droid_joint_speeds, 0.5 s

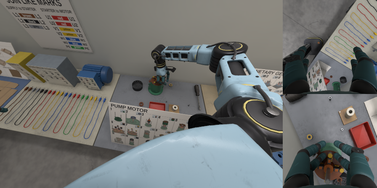R joints 82 54 -104 81 -94 89 86, 455 -377 140, -28 -19 -94, -54 84 -1, 18, tips 18 -17 131, 19 17 131, -19 18 131, -19 -18 131. L joints 136 83 -123 113 -80 100 29, 399 383 354, 0 0 -100, 100 0 0, 112, tips 19 66 131, 19 -66 131, -19 -66 131, -19 66 131. Torso joints 848. Base. Head -26 57. Camera 117 -30 684, 48 -24 -84, -43 -90 0

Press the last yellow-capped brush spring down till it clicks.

[0.03, 0.02, 0.02, 0.04, 0.01, 0.04, 0.01, 0.84, 0.000, 0.000, 0.000, 0.000, 0.000, 0.000, 0.000, 0.000, 0.000, 0.000, 0.000, 0.000, 0.00, 0.00, 0.00, 0.00, 0.00, 0.00, 0.00, 0.00, 0.000, 0.000, 0.000, 0.000, 0.000, 0.000, 0.000, 0.000, 0.000, 0.000, 0.000, 0.000, 0.000, 0.000, 0.000, 0.000, 0.00, 0.00]
